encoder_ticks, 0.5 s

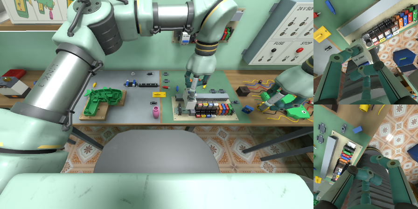R joints 123 81 -103 126 -121 129 0, 326 -401 149, 0 0 -100, -100 0 0, 30, tips 0 27 106, 18 11 146, -18 10 146. L joints 106 -8 -90 78 -100 108 -37, 396 -154 146, -16 -4 -99, 1 -100 3, 43, tips 0 -27 106, 28 -12 149, -28 -13 149. Torso joints 250. Base. Head 0 55. Camera 97 -4 475, 58 0 -82, 0 -100 0
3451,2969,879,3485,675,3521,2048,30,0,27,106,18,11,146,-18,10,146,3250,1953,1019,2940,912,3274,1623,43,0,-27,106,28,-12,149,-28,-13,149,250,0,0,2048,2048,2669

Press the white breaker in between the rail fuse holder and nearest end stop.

3452,2969,879,3485,674,3523,2048,30,0,27,105,19,10,146,-18,10,147,3181,1957,999,2974,861,3230,1667,28,0,-28,105,12,-9,145,-13,-9,145,250,0,0,2048,2047,2669
